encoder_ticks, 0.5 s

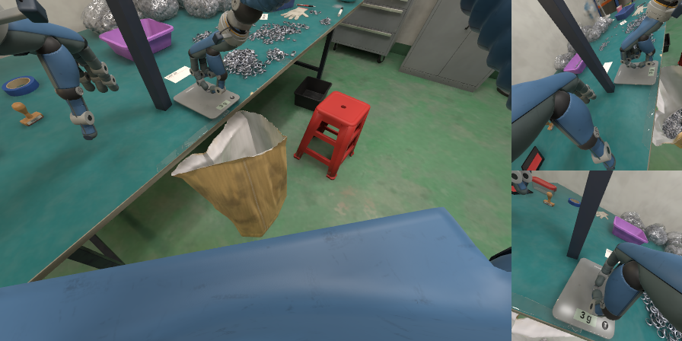R joints 118 6 36 73 -18 -22 -21, 811 31 807, -6 9 -99, 73 68 2, 2, tips 30 54 176, 33 92 179, 11 71 104, -19 68 92. L joints 168 3 -2 129 -6 -2 3, 582 290 942, 0 0 -100, -100 0 0, 154, tips 26 17 196, 37 -167 198, 7 -168 200, -22 -169 194. Torso joints 101. Camera 92 -11 1256, 58 -11 -81, -18 -98 0
3386,2118,2453,2873,1838,1799,1806,2,30,54,176,33,92,179,11,71,104,-19,68,92,3961,2081,2022,3519,1978,2030,2077,154,26,17,196,37,-167,198,7,-168,200,-22,-169,194,101

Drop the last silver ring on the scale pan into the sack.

3490,2251,2420,3134,1779,1887,1728,1,30,56,175,34,88,177,11,71,104,-19,68,92,3960,2080,2022,3518,1978,2032,2077,154,26,17,196,37,-167,199,7,-168,200,-22,-169,194,101
